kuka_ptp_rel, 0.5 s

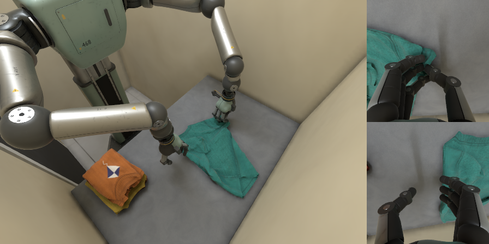R joints 84 24 -103 88 -67 -9 67, 571 -82 80, 13 9 -99, 6 99 9, 49, tips 0 -34 145, 23 33 147, 0 33 146, -23 33 147. L joints 86 33 -114 74 -61 4 26, 610 253 39, 5 -4 -100, 28 96 -2, 0, tips 0 2 143, 23 -15 144, 0 -14 148, -23 6 144. Torso joints 790. Base. Camera 805 -291 785, -37 43 -82, 77 64 -2

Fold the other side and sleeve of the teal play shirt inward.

R: PTP_REL {A1 1.17, A2 1.68, A3 -0.22, A4 -5.61, A5 0.37, A6 3.06, A7 -6.78}
R: GRIP(49.6)
L: PTP_REL {A1 0.50, A2 0.42, A3 0.53, A4 1.23, A5 -0.79, A6 -0.38, A7 1.51}
